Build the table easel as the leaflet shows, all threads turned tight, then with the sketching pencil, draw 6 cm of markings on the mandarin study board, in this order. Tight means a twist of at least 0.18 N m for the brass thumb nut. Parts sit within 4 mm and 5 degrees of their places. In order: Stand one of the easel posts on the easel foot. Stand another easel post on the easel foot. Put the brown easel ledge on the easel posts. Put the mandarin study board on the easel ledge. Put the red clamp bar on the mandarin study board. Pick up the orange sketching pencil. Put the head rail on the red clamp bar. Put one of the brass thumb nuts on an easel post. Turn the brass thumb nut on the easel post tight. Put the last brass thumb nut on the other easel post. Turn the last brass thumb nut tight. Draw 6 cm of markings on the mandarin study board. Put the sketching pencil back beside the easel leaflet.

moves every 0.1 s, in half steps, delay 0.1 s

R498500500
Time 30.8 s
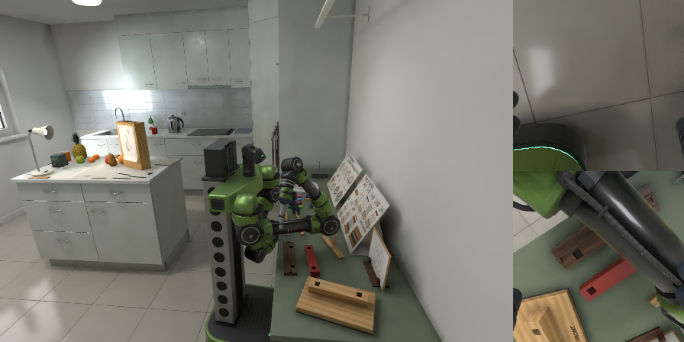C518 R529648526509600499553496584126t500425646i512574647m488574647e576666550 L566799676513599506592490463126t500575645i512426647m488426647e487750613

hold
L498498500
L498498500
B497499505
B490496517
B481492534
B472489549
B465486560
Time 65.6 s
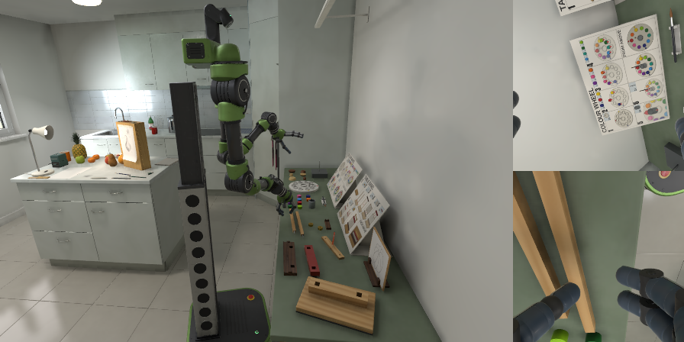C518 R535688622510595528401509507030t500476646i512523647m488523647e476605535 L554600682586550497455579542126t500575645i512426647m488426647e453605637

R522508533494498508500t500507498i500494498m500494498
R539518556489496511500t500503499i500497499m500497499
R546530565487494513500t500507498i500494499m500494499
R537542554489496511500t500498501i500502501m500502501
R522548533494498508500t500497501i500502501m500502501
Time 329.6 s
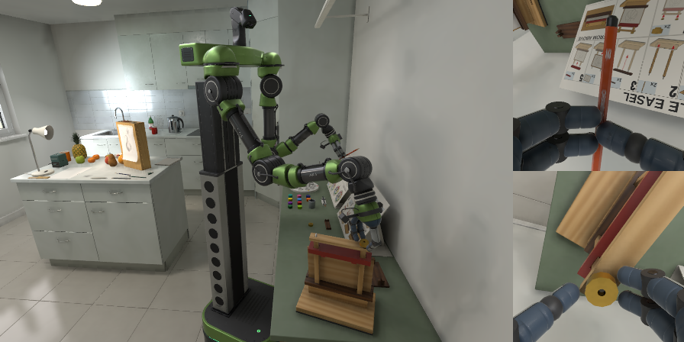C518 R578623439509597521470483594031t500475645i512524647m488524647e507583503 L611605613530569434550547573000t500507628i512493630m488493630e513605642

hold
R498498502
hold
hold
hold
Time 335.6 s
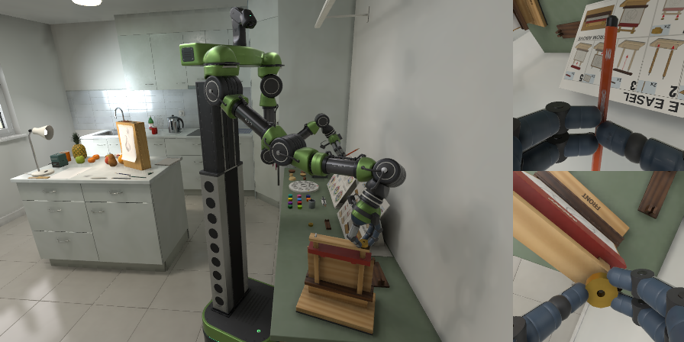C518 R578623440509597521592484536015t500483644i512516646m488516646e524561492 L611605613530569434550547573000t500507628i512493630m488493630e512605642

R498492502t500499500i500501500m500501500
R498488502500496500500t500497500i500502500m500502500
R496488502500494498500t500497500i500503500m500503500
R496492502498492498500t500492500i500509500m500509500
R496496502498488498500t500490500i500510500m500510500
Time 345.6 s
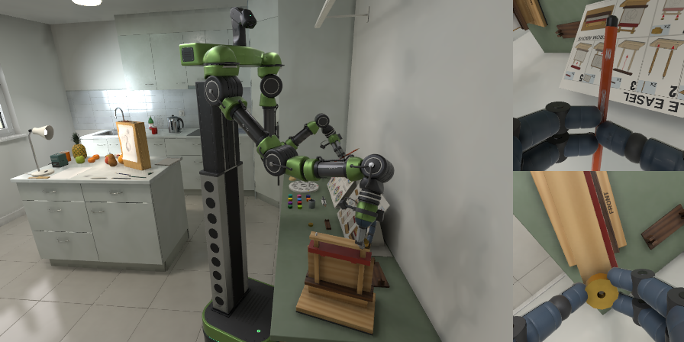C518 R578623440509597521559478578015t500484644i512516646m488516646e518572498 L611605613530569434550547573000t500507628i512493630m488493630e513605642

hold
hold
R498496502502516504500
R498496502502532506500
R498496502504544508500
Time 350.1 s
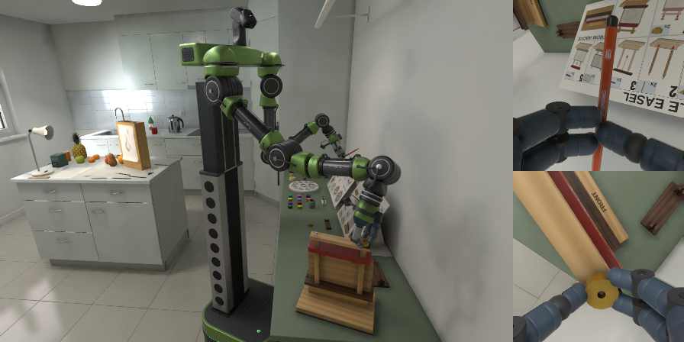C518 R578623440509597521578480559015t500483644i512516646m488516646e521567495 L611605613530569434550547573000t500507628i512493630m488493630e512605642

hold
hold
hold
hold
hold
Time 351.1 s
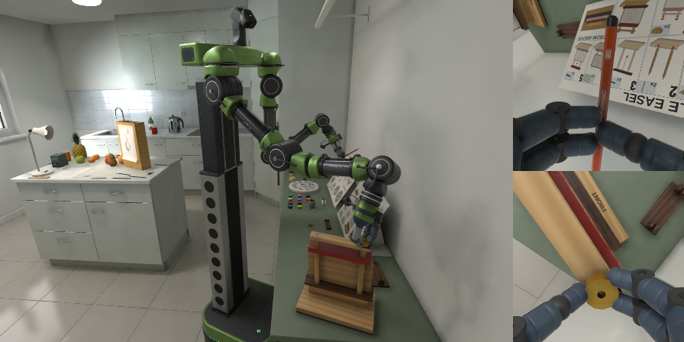C518 R578623440509597521578480559015t500483644i512516646m488516646e521567495 L611605613530569434550547573000t500507628i512493630m488493630e512605642

hold
R496498502500514502500
R496498502502524504500
R496498502502522504500
hold
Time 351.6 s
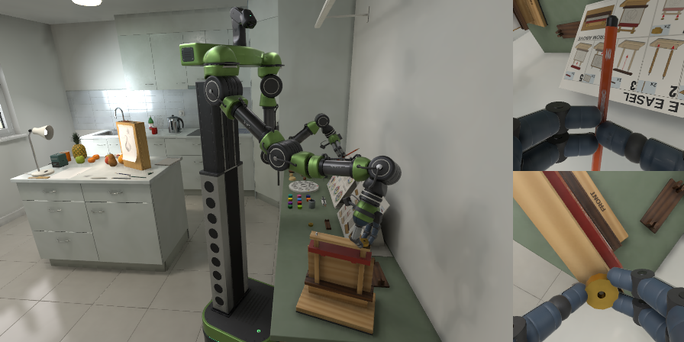C518 R578623440509597521581481555015t500483644i512516646m488516646e521566495 L611605613530569434550547573000t500507628i512493630m488493630e512605642

hold
R496496500500504502500
hold
hold
hold
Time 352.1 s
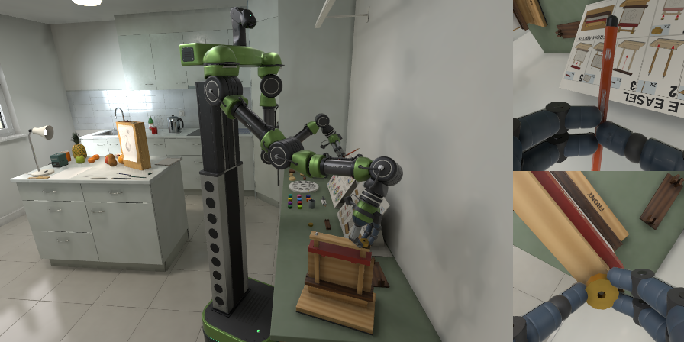C518 R578623440509597521584481551015t500483644i512516646m488516646e522565494 L611605613530569434550547573000t500507628i512493630m488493630e512605642

Rt500526488i500477489m500474487
hold
hold
hold
Rt500523490i500480492m500478490
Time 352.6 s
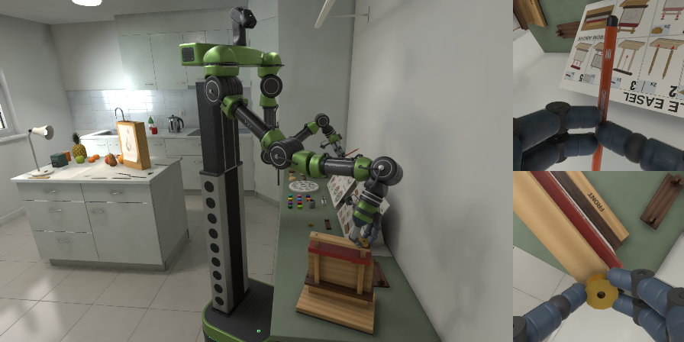C518 R578623440509597521584482551015t500483645i512515646m488516646e522565494 L611605613530569434550547573000t500507628i512493630m488493630e512605642

Rt500510497i500492497m500490497
Rt500499500i500501500m500501500
Rt500498500i500502500m500502500
R498498502t500497500i500503500m500503500
Rt500497500i500504500m500503500
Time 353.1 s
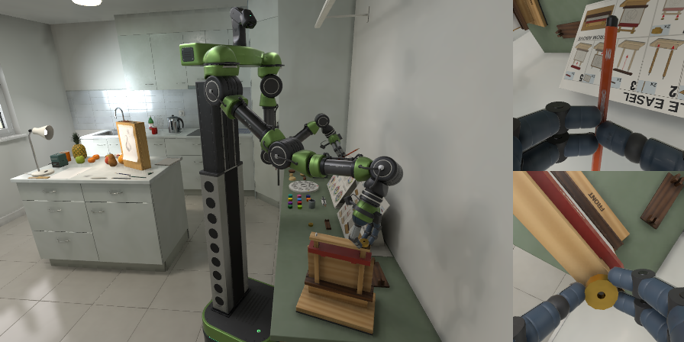C518 R578623440509597521585482550021t500480645i512517646m488519647e522564494 L611605613530569434550547573000t500507628i512493630m488493630e512605642

Rt500492500i500509500m500508500
Ri500510500
Ri500507500m500505500
Ri500503500
hold
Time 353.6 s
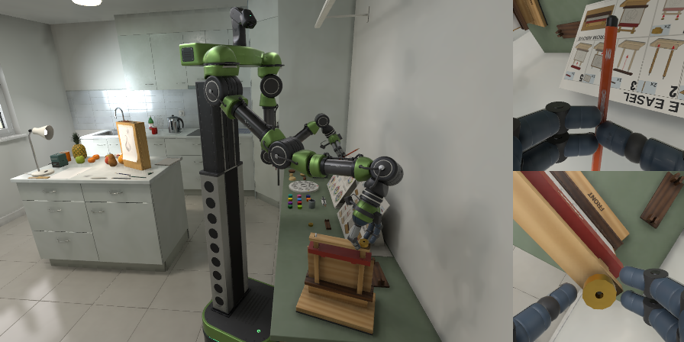C518 R578623440509597521585482550037t500472645i512527646m488526647e522564494 L611605613530569434550547573000t500507628i512493630m488493630e512605642

R496484500
R494468496
R495446488500492498500
R493432484500482498500
R495442486500480498500
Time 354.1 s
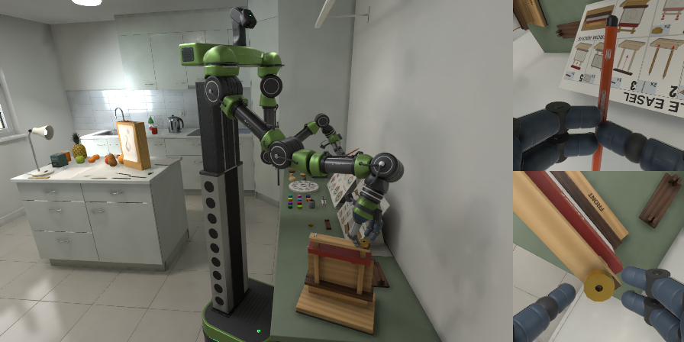C518 R578618439509597521584481551038t500472645i512527646m488526647e522563493 L611605613530569434550547573000t500507628i512493630m488493630e513605642

hold
hold
R498494502
R498496502
hold
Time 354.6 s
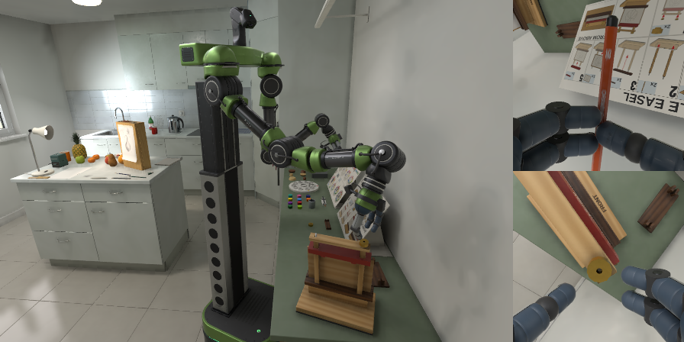C518 R577612437508597522580481557038t500472645i512527646m488526647e522563493 L611605613530569434550547573000t500507628i512493630m488493630e513605642

hold
hold
hold
hold
hold
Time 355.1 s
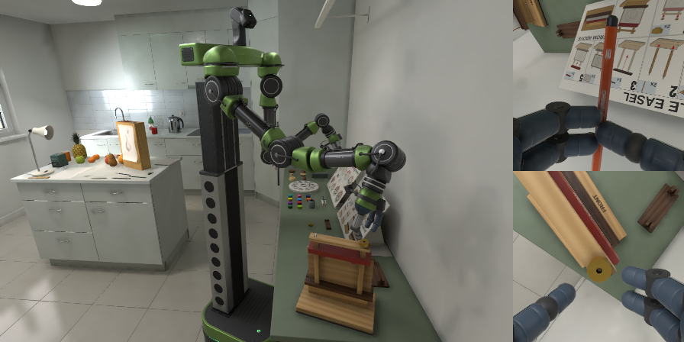C518 R577612437508597522580481557038t500472645i512527646m488526647e522563493 L611605613530569434550547573000t500507628i512493630m488493630e513605642

hold
hold
hold
hold
hold
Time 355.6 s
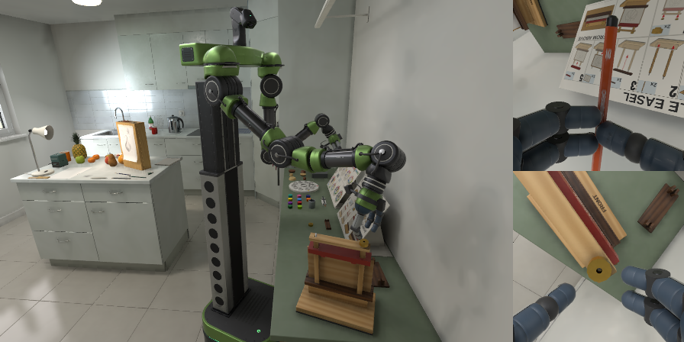C518 R577612437508597522580481557038t500472645i512527646m488526647e522563493 L611605613530569434550547573000t500507628i512493630m488493630e513605642

hold
hold
hold
hold
hold
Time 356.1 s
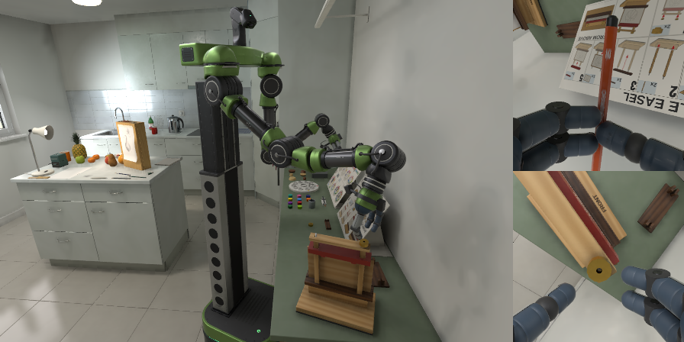C518 R577612437508597522580481557038t500472645i512527646m488526647e522563493 L611605613530569434550547573000t500507628i512493630m488493630e513605642

hold
hold
hold
R499498510496494498500
R501498520492488496500
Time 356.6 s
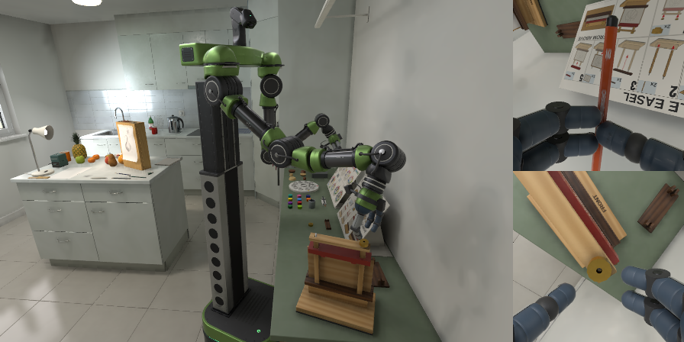C518 R577612437508597522580481557038t500472645i512527646m488526647e522563493 L611605613530569434550547573000t500507628i512493630m488493630e513605642

R504500542484476493500
R502502564479466489500
R501508592473456486500
R496514616469450482500
R489524634467448482500
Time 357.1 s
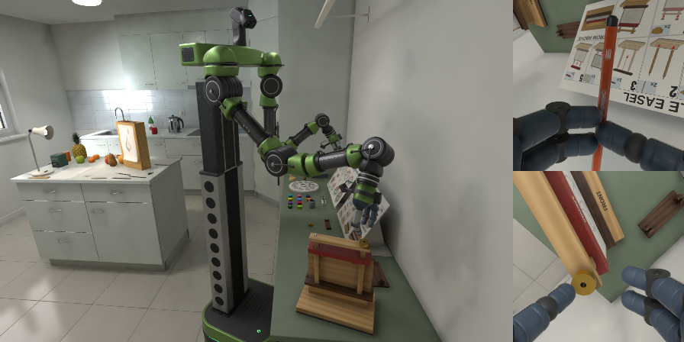C518 R578613448511599511564485575038t500472645i512527646m488526647e515581508 L611605613530569434550547573000t500507628i512493630m488493630e513605642

R484536643465448482500
R484548645469450482500
R484558645473452482500
R486566643477454483500
R486572641481456483500
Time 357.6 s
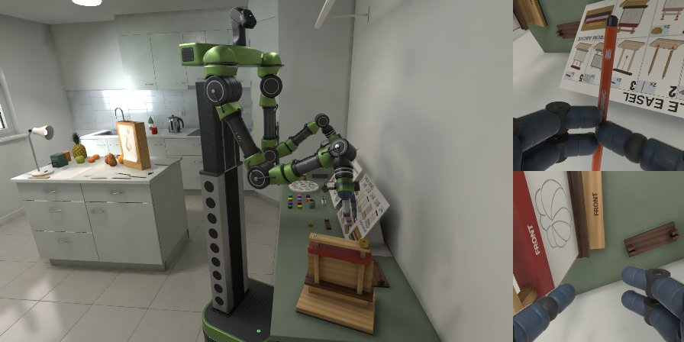C518 R577620474521598495535497594038t500472645i512527646m488526647e498597528 L611605614530569434550547573000t500507628i512493630m488493630e513605642

R488574640483456485500
R488574638487454487500
R490574638489452489500
R490574638490452491500
R492574640490450493500
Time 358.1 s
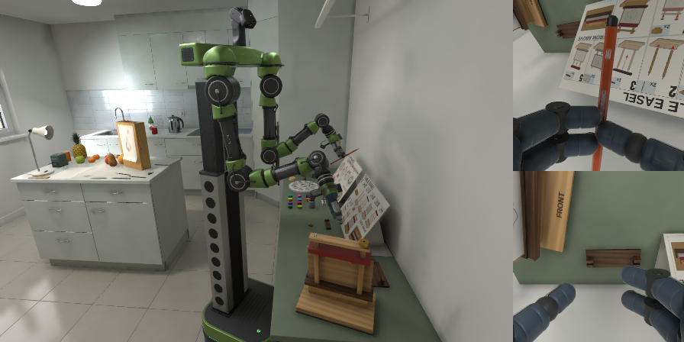C518 R575635503533594492504508600038t500472645i512527646m488526647e475604543 L611605613530569434550547573000t500507628i512493630m488493630e513605642

R492572640490448495500
R492570640490446497500
R492568640490446499500
R490568642492446504500
R490568642492446506500
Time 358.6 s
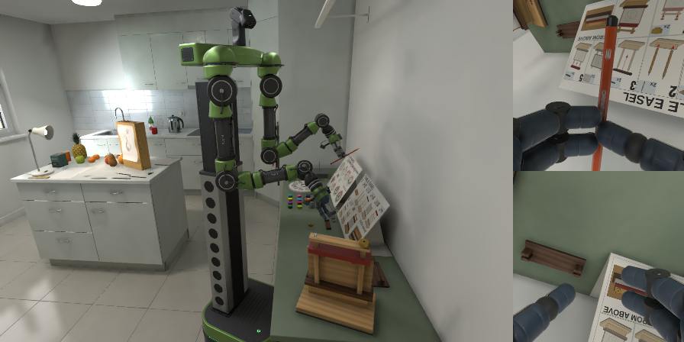C518 R574652535538593498464517592038t500472645i512527646m488526647e460605545 L611605613530569434550547573000t500507628i512493630m488493630e513605642

R490568642494448508500
R490570640494448508500
R488570638494450508500
R488572638493450510500
R488572638493450510500
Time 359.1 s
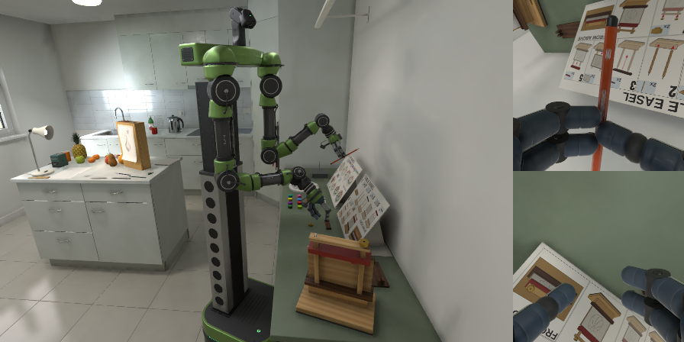C518 R572665561533594504435519574038t500472645i512527646m488526647e461605544 L611605613530569434550547573000t500507628i512493630m488493630e513605642

R488572638493450512500
R490572638493450512500
R490568636493450512500
R493560624493454510500
R492548606495460510500
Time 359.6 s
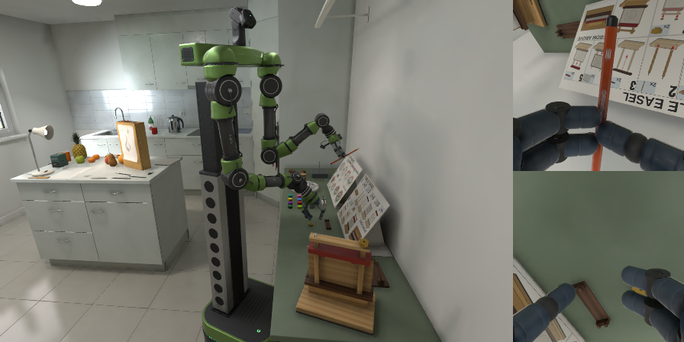C518 R570680589523597509412517545038t500472645i512527646m488526647e471605550 L611605614530569434550547573000t500507628i512493630m488493630e513605642

R496534580496470508500
R495522556498478506500
R496512532
R497506514500494500500
hold
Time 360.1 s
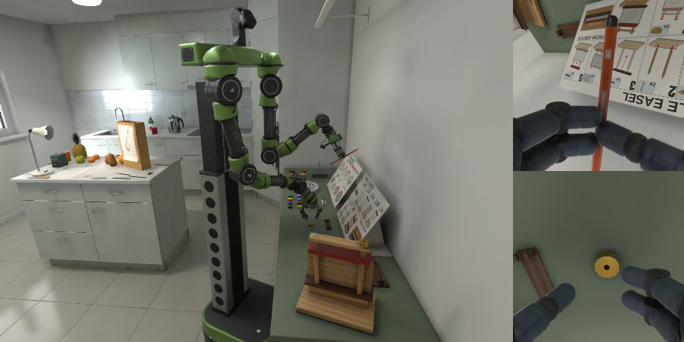C518 R569688606516598509404513525038t500472645i512527646m488527647e479603557 L612605614530569434550547573000t500507628i512493630m488493630e513605642

hold
R498498500
hold
hold
hold
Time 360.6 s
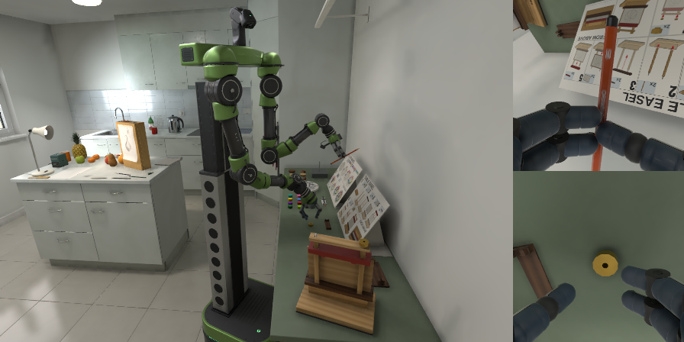C518 R569688607516598509404513524038t500472645i512527646m488526647e479603557 L611605614530569434550547573000t500507628i512493630m488493630e513605642

R498500498
hold
hold
hold
hold
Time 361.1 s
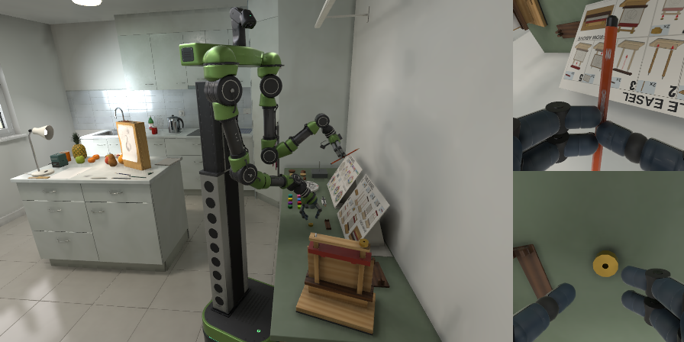C518 R569688606516598509404513524038t500472645i512527646m488527647e479603557 L612605614530569434550547573000t500507628i512493630m488493630e513605642

hold
R498512500493500512500
R498528500489500521500
R500544500484500527500
R498554500485500525500
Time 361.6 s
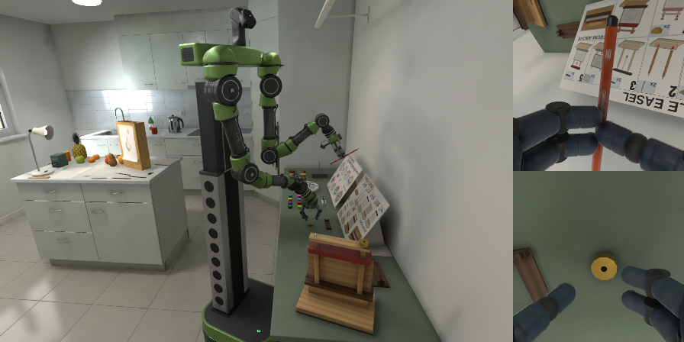C518 R569691606509599506403508524038t500472645i512527646m488527647e485601561 L611605613530569434550547573000t500507628i512493630m488493630e513605642

R498548500
R496536498
R496520498
hold
R496502498500500500500
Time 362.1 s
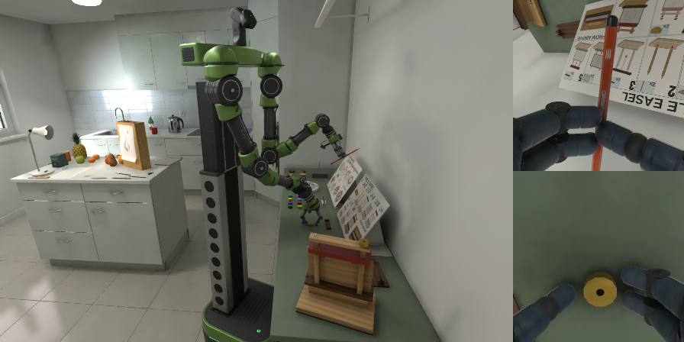C518 R569699606500600500403500524038t500472645i512527646m488527647e492598566 L612606614530569434550547573000t500507628i512493630m488493630e513605642

hold
R498500500
hold
hold
hold
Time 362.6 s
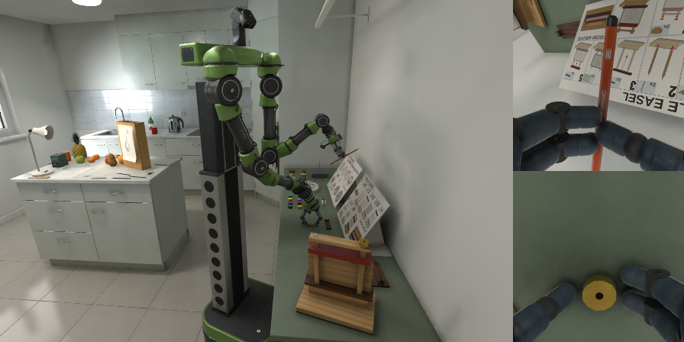C518 R569700606500600500403500524038t500472645i512527646m488527647e492598567 L612606614530569434550547573000t500507628i512493630m488493630e513605642

hold
hold
Rt500505500i500496500m500495500
hold
Rm500495500
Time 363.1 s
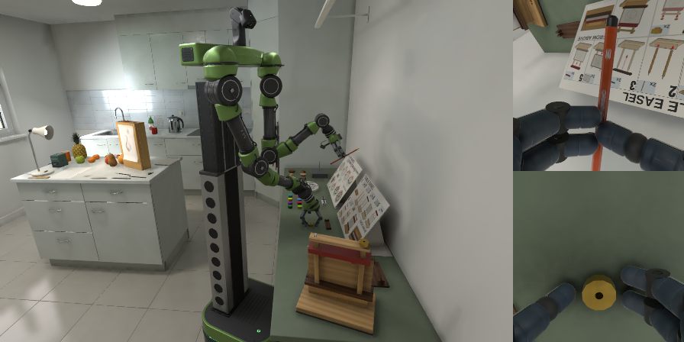C518 R569699606500600500403500524037t500472645i512527646m488526647e492598567 L611605614530569434550547573000t500507628i512493630m488493630e513605642

Rt500505500i500496500m500495500
Rt500504500i500496500m500495500
Rt500504500m500495500
Rt500504500i500496500m500495500
Rt500499500i500496501m500500499
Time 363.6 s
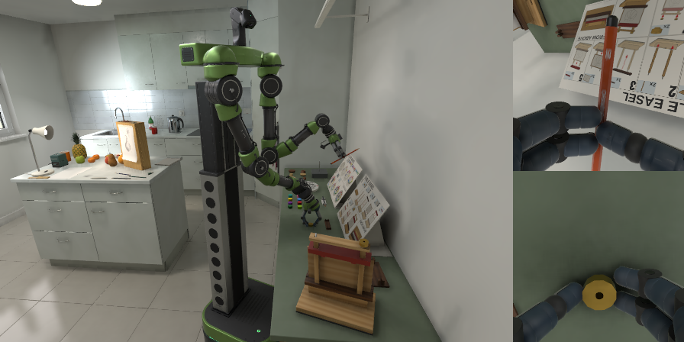C518 R569699606500600500403500524023t500479645i512521646m488519647e492598567 L612605614530569434550547573000t500507628i512493630m488493630e513605642

Rt500499500
Ri500496501
Ri500494500
Ri500494500m500501501
Ri500496500
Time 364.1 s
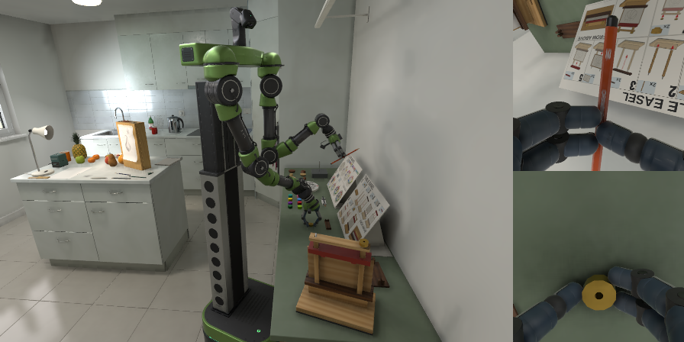C518 R569699606500600500403500524022t500479646i512516647m488519646e492598567 L612605614530569434550547573000t500507628i512493630m488493630e513605642

Rt500504499i500497499m500499500
Rt500508498i500496498m500496499
hold
R498494500t500507498i500494498m500495499
R498486500t500507498i500493497
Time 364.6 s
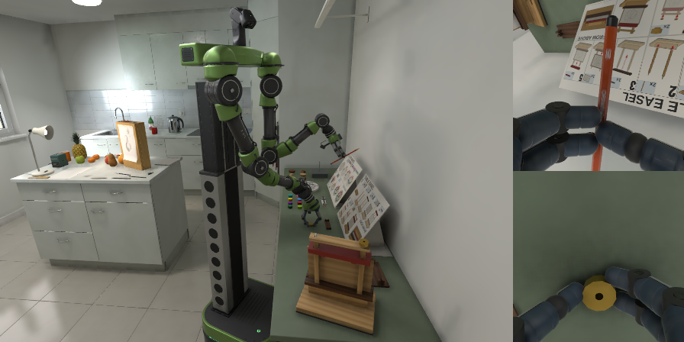C518 R569699606500600500403500524019t500481645i512514647m488519646e492598566 L612605614530569434550547573000t500507628i512493630m488493630e513605642

R498466500502500496500i500492497m500494498
R498442498507500488500t500507498
R496428498511500481500
R494426496513500479500
R494440498511500481500t500509497i500492497m500494498
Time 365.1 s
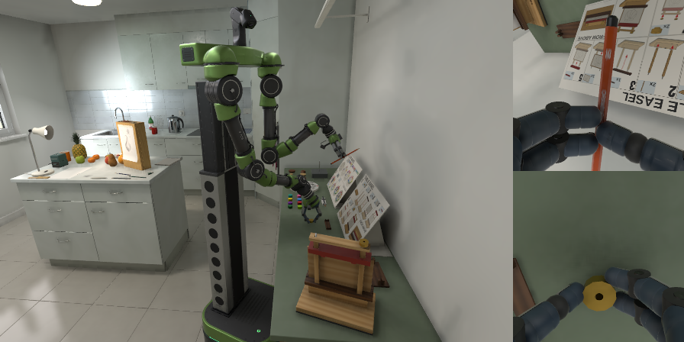C518 R569692606505600503403504524018t500481645i512514647m488518646e486601562 L612606614530569434550547572000t500507628i512493630m488493630e513605642

R496464498t500510497i500491497m500493498
R498484500t500509497i500492497m500494498
Rt500507498i500493498m500495499
hold
hold
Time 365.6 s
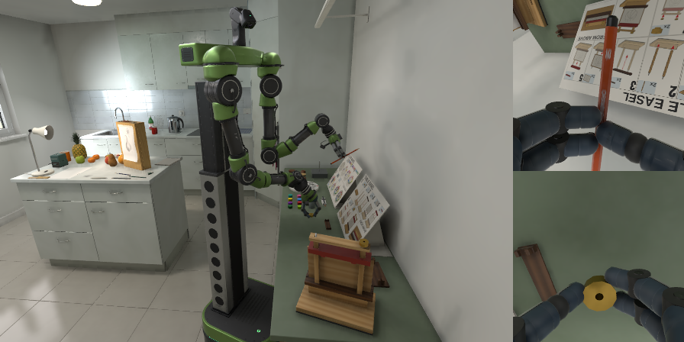C518 R569684606513599508404511524018t500481645i512514647m488518646e479603557 L612605614530569434550547573000t500507628i512493630m488493630e513605642

Rm500494498
hold
hold
hold
B499495497
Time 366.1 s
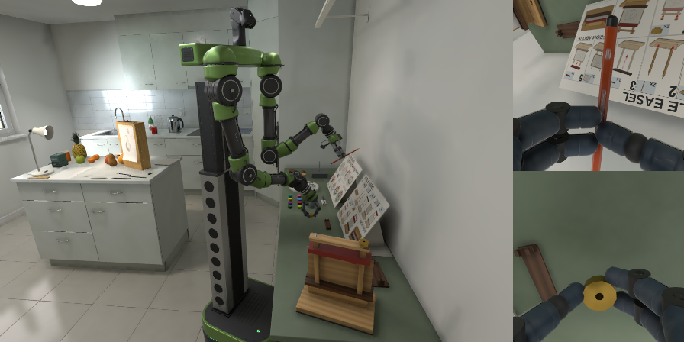C518 R569684606513599508404511524018t500481645i512514647m488518646e479603557 L611605614530569434550547573000t500507628i512493630m488493630e513605642

B496485492
B493473485
B489462479
B487452474
B485444471
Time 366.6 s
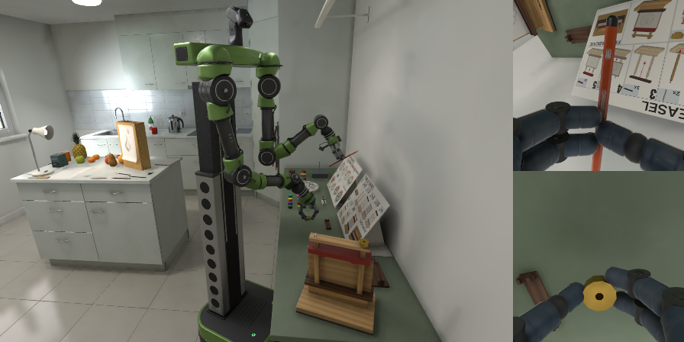C518 R560685592513599507405511529018t500481645i512514647m488518646e464603544 L603606598527569433554547570000t500507628i512493630m488493630e503605628

B483440468
B481437466
B482437465
B483439466
B484444468
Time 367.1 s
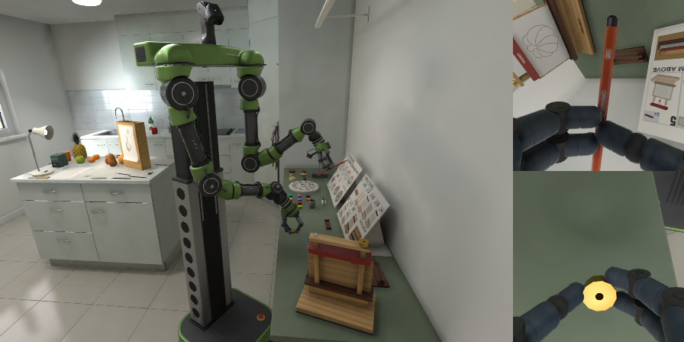C518 R535684561514599506409511539018t500481645i512514647m488518646e439603526 L579605561519569430561547564000t500507628i512493630m488493630e486605606

B485450472
B488458477
B491467483
B495479489
B498491495
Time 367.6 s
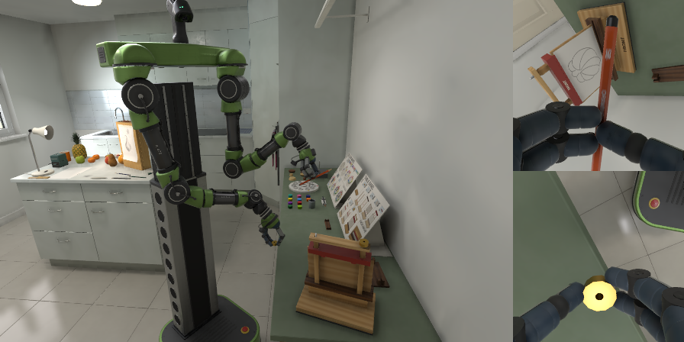C518 R512684536515599504413511548018t500481645i512514647m488518646e413603512 L555605532513569429567546558000t500507628i512493630m488493630e468605586

hold
hold
hold
hold
hold
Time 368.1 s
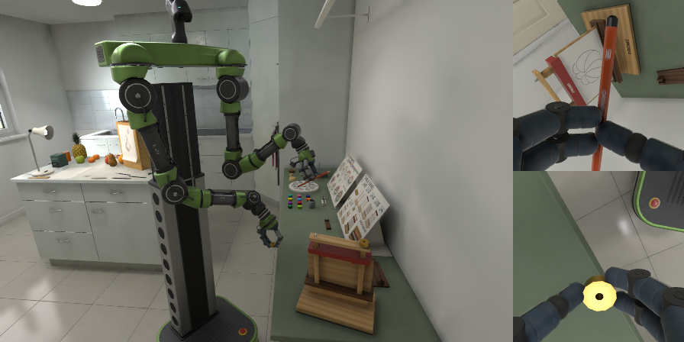C518 R511685535515599504413511549018t500481645i512514647m488518646e411603511 L555606531512569429568547557000t500507628i512493630m488493630e466605584

hold
hold
hold
hold
hold
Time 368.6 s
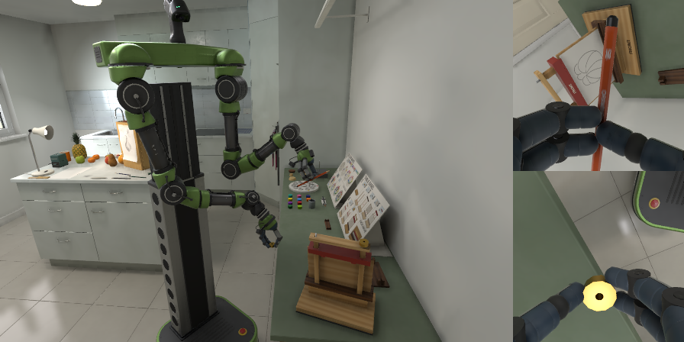C518 R510684534515599504413511549018t500481645i512514647m488518646e411603511 L553605530512569429568547557000t500507628i512493630m488493630e466605584

hold
hold
hold
hold
hold
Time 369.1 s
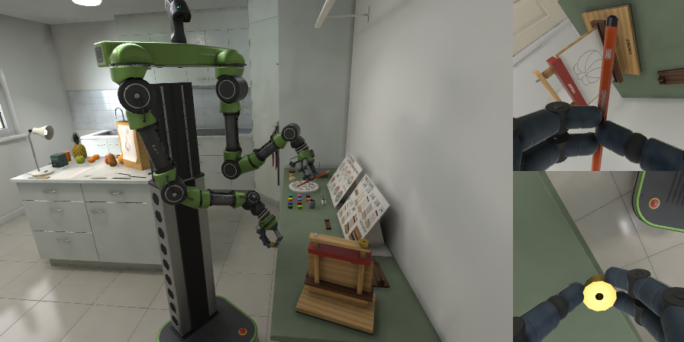C518 R510684535515599504413511549018t500481645i512514647m488518646e411603511 L554605531512569429568547557000t500507628i512493630m488493630e466605584

hold
hold
hold
hold
hold
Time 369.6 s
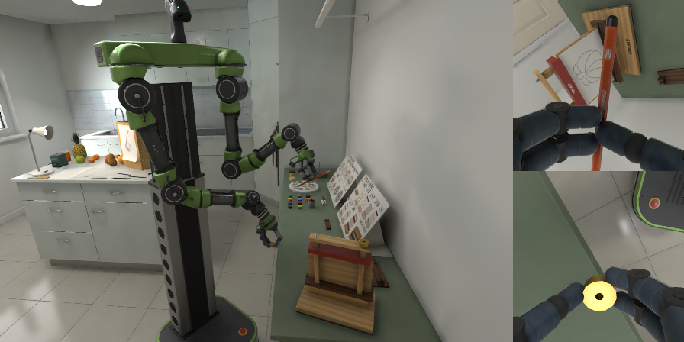C518 R510685535515599504413511549018t500481645i512514647m488518646e411603511 L554605531512569429568547557000t500507628i512493630m488493630e466605584

hold
hold
R500496496502506500500
R505494490506514500500
R509488482510526499500
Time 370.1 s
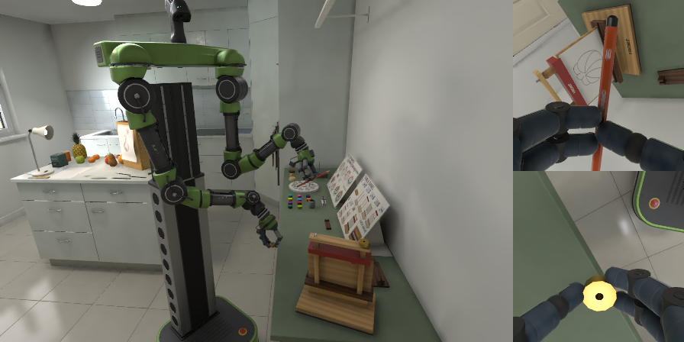C518 R511684534515599504414511550018t500481645i512514647m488518646e411603511 L554605531512569429568547557000t500507628i512493630m488493630e466605584

R513482475516540499500
R522476465522552499500
R528472458526564499500
R533468452528570498500
R535466450528574498500
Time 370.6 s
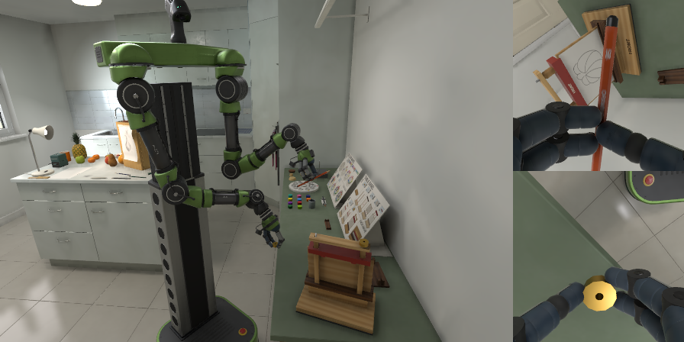C518 R514681529517598512431504573018t500481645i512514647m488518646e414603510 L554605531512569429568547557000t500507628i512493630m488493630e466605584

R539464450530574498500
R543462450530574500500
R543462448532574500500
R545458448532574500500
R543458448532574502500
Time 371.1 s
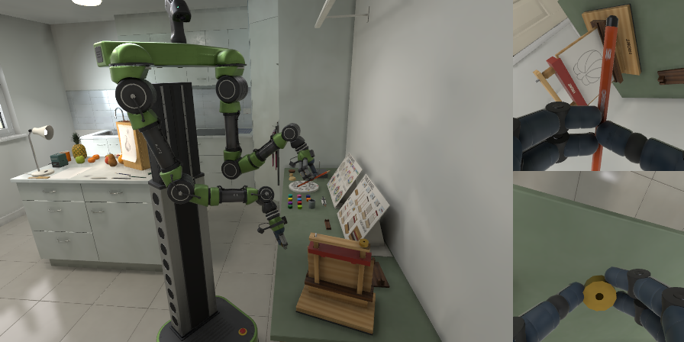C518 R523674519528594521478485596018t500481645i512514647m488518646e421601509 L554605531512569429568547557000t500507628i512493630m488493630e466605584

R543456450532574502500
R541454450532574504500
R539454450532574504500
R535454450532574506500
R531454450532574506500
